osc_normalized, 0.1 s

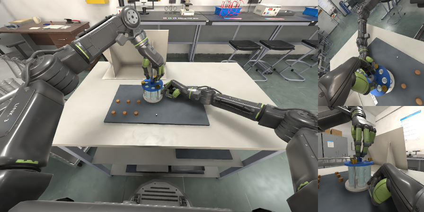R 551 3 876, -2 83 -56, 74 39 55, 0, tips 21 44 81, 17 51 125, 6 43 74, -10 41 66, -22 39 60. L 540 53 979, 2 13 -99, 20 97 13, 20, tips 15 -29 124, 25 -64 126, 6 -64 126, -10 -41 58, -22 -40 52. Base. Head 2 48. Camera 101 2 1275, 67 3 -74, 4 -100 0

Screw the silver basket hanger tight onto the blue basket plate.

[-0.001, 0.002, 0.001, 0.000, 0.000, 0.000, 0.99, 0.000, 0.000, 0.000, 0.000, 0.000, 0.000, 0.000, 0.000, 0.000, 0.000, 0.000, 0.000, 0.000, 0.000, 0.000, 0.002, 0.004, 0.000, 0.007, -0.001, 0.326, 0.40, 0.000, 0.000, 0.000, 0.000, 0.000, 0.000, 0.000, 0.000, 0.000, -0.003, -0.003, 0.014, 0.000, 0.000, 0.000, 0.000, 0.000, 0.000, 0.000, 0.000]
